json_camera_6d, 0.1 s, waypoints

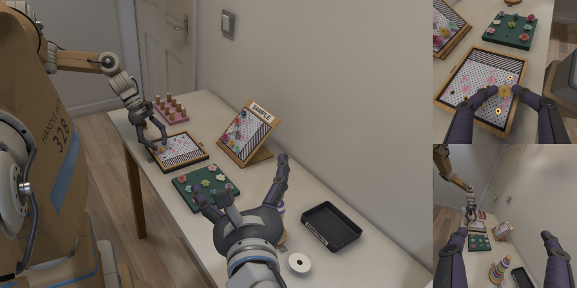R 36 51 510, -4 -54 84, 92 -34 -18, 126, tips 0 -74 146, 0 74 147. L -197 0 1101, 50 85 15, -60 47 -65, 23, tips 0 20 146, 0 -19 147. Base. Camera 718, 5 -80 -60
{"right": {"position": [0.036, 0.051, 0.510], "rotation": [-0.389, -0.766, -0.512, 0.921, -0.345, -0.183], "gripper": 0.126, "thumb": [0.000, -0.074, 0.146], "index": [0.000, 0.074, 0.147]}, "left": {"position": [-0.197, 0.000, 1.101], "rotation": [0.622, -0.240, -0.745, -0.600, 0.465, -0.651], "gripper": 0.023, "thumb": [0.000, 0.020, 0.146], "index": [0.000, -0.019, 0.147]}, "base": [0.000, 0.000, 0.000]}

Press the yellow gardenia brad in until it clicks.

{"right": {"position": [0.037, 0.052, 0.510], "rotation": [-0.390, -0.765, -0.512, 0.920, -0.345, -0.184], "gripper": 0.126, "thumb": [0.000, -0.074, 0.146], "index": [0.000, 0.074, 0.147]}, "left": {"position": [-0.196, -0.003, 1.099], "rotation": [0.613, -0.247, -0.750, -0.604, 0.465, -0.647], "gripper": 0.007, "thumb": [0.000, 0.013, 0.146], "index": [0.000, -0.010, 0.147]}, "base": [0.001, 0.000, 0.000]}
